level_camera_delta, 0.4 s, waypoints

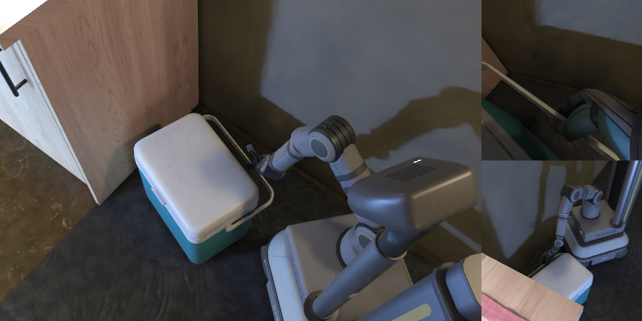R 128 1400 739, -63 77 12, 64 42 64, 1, tips 13 33 102, 18 50 105, 4 44 103. Camera 1638, 6 88 47, 100 -7 0

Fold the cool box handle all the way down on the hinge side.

R499513499499501501499t500498501i500496499m500500500
